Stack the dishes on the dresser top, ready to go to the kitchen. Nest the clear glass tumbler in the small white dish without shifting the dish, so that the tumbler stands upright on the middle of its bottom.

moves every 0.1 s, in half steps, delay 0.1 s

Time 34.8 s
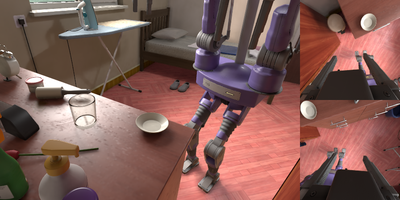C531 R493518460500600500435500576080e575474518 L554523365500600500435500576080e623479439

hold
L490504501
L474510503498500502500
L454518506495502507500
L436524508493502511500
L420530508492502515500
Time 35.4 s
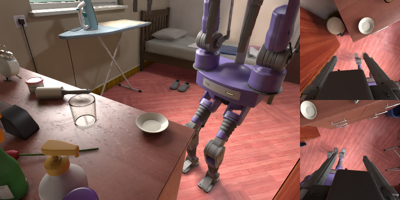C531 R493518460500600500435500576080e575474518 L544527366495600497435499576080e620480439

L408534507488504518492
L402536510487504522500
L402536510487504524483
L402534510485506524500
L402534508483506526490
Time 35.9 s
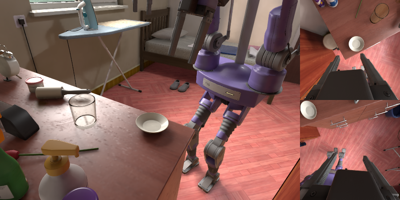C531 R493518460500600500435500576080e575474518 L520536368478597486438497579062e617481439

L402536508485506526500
L404536508485506526490
L404538506483504526500
L406538505485504526492
L408540505487506524500
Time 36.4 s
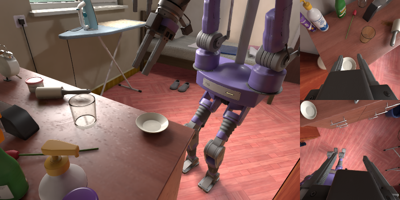C531 R493518460500600500435500576080e575474518 L493546370455585474443495582035e612483440

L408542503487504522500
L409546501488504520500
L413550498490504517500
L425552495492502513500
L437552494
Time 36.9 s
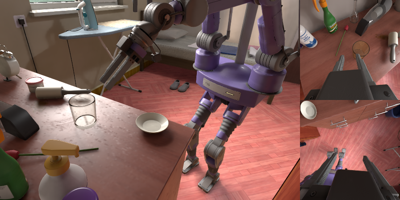C531 R493518460500600500435500576080e575474518 L469559370439572467447494585034e600492436

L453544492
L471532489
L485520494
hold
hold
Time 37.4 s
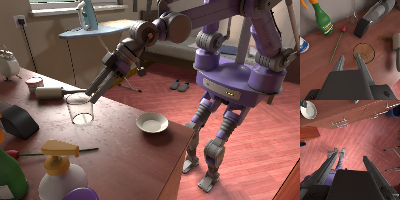C531 R493518460500600500435500576080e575474518 L459569368438571466448495585034e590502433

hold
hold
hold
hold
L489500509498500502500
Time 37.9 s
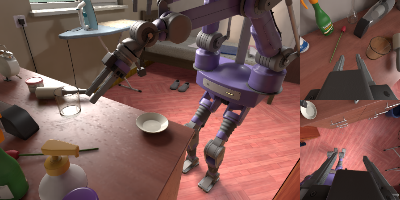C531 R493518460500600500435500576080e575474518 L459568369438571466448495585034e590502433

L476500519497500504500
L460500533495500509500
L449500541494500513500
L447500543492500515500
L451500542492498513500
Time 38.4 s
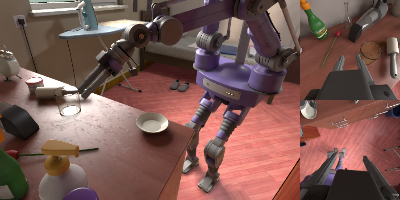C531 R493518460500600500435500576080e575474518 L449568376433564463448494585034e587504435

L460498533495498509500
L472500521497500504500
L487500512
hold
hold
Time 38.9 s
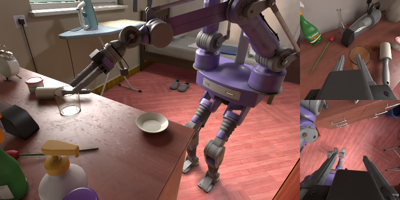C531 R493518460500600500435500576080e575474518 L442568383429559460448495585034e582508439

hold
L491512493500500502500
L480524486
L474530483
L474532485
L478528487
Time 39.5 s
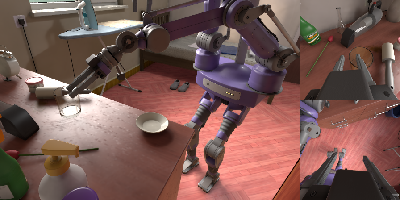C531 R493518460500600500435500576080e575474518 L437573380429558460448494585034e578516437

L483520490
L491510495
hold
hold
L500500500500500500466
hold
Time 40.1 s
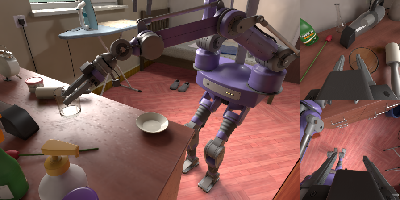C531 R493518460500600500435500576080e575474518 L434577378429558460448494585034e575520436

hold
hold
hold
hold
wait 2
L508488499
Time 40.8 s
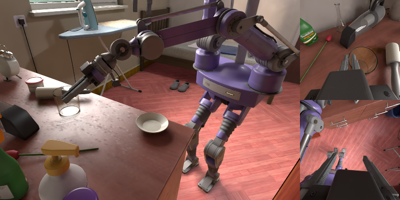C531 R493518460500600500435500576080e575474518 L434577378429558460448495585008e575521436

L518474496
L534464494
L549460492
L565466488
L577476485
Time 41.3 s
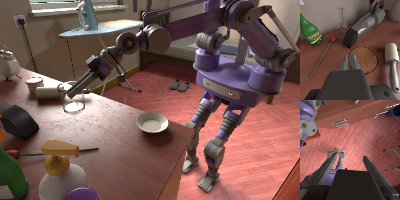C531 R493518460500600500435500576080e575474518 L443569377429558460448495585008e584507436

L584488482
L584496482
L584500482
L585502484
L585502484
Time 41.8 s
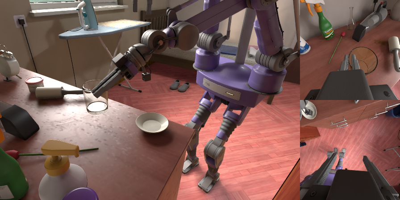C531 R493518460500600500435500576080e575474518 L466568372429558460448495585008e599492437

L584502482
L584502482
L585502484
L585502484
L583500484
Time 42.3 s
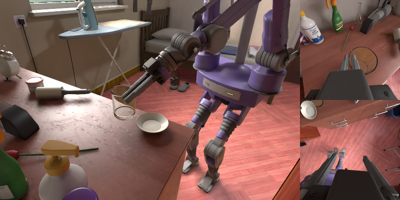C531 R493518460500600500435500576080e575474518 L488568368429558460448495585008e610484439

L575500485
L565502486
L547502490
L532500494
L516498496
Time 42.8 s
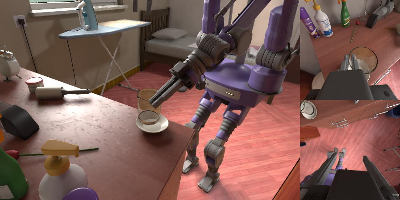C531 R493518460500600500435500576080e575474518 L507569364429558460448495585008e621479442

hold
hold
L500500500
hold
L500510500
L500520500
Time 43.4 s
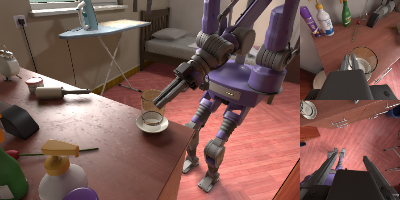C531 R493518460500600500435500576080e575474518 L509569363429558460448495585008e620479441

L500522500
L500520500
L500514500
L500510500
L500506500
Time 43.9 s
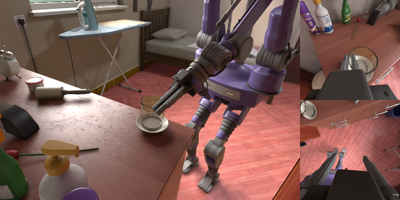C531 R493518460500600500435500576080e575474518 L509574363429558460448495585008e618481439

hold
hold
hold
L500502502500500500520
hold
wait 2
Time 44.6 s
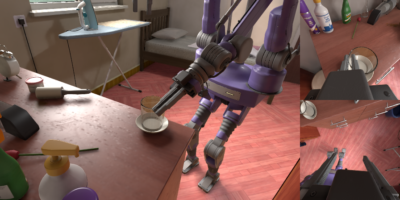C531 R493518460500600500435500576080e575474518 L509575363429558460448494585019e618481439

hold
hold
L504494502
L513482508
L526468517
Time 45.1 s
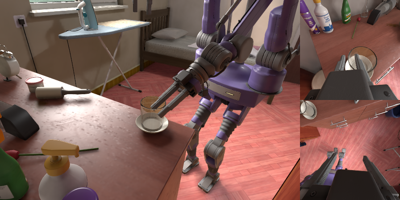C531 R493518460500600500435500576080e575474518 L509574364429558460448495585028e618481439

L539454523
L546446527
L546444527
L539452523
L526466517
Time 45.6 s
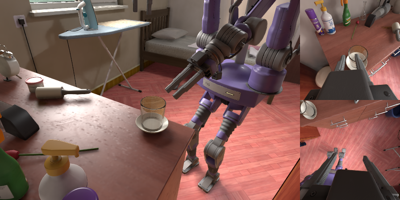C531 R493518460500600500435500576080e575474518 L521560371429558460448495585028e634473452

L515480510
hold
hold
hold
hold
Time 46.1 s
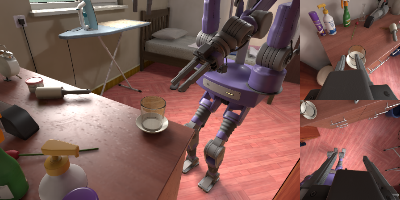C531 R493518460500600500435500576080e575474518 L523557372429558460448495585028e637473455

hold
hold
hold
hold
hold
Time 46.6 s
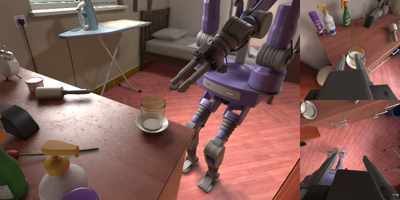C531 R493518460500600500435500576080e575474518 L523557372429558460448495585028e637473455

done
